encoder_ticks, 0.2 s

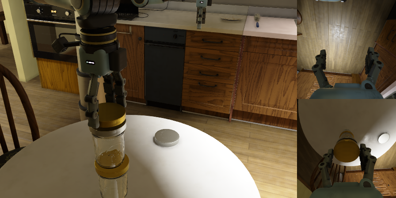R joints 25 61 49 53 -90 -25, 367 -743 231, 1 0 -100, 17 99 0, 74. L joints 26 0 88 0 -114 0, 501 241 187, 0 0 -100, 0 100 0, 104. Torso joints 556. Camera 560 -1207 527, -19 86 -47, 98 22 1
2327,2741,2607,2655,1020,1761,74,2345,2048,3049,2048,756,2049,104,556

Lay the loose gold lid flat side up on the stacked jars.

2324,2738,2601,2656,1029,1758,68,2346,2048,3048,2049,756,2049,104,556
